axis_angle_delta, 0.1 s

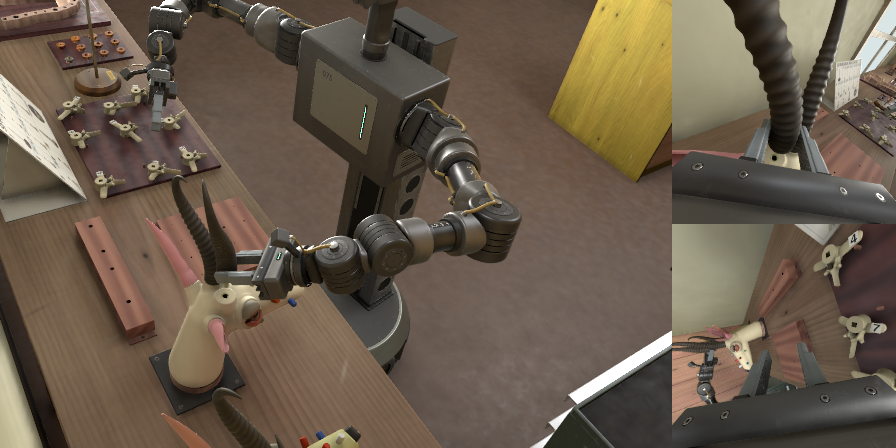R 480 -300 180, 54 68 -50, -18 -49 -85, 37. L 705 299 319, 52 -76 -38, -83 -56 0, 35. Base. Camera 1166 901 1162, -56 -46 -68, -72 68 13

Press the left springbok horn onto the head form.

right position: 0.0 0.0 0.0
left position: 0.1 0.0 -0.5; rotation: 0.17 -0.51 0.84 0.2; gripper: 0.1
base: 0.0 0.0 0.0
